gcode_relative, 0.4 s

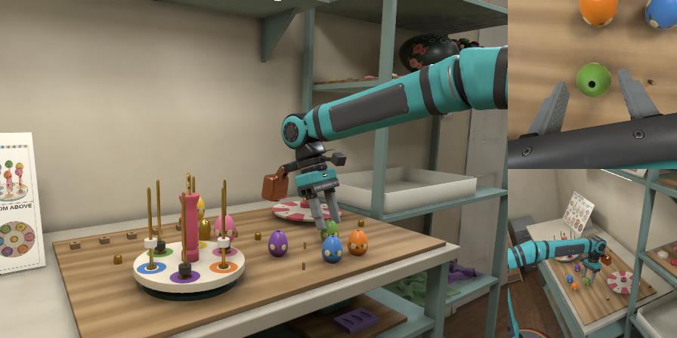R 525 225 63, -28 -20 -94, -58 81 0, 57. Base. Camera -261 583 318, 96 -22 -16, -22 -98 1

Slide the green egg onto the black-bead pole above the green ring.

G91 G1 X0.1 Y0.7 Z-12.4
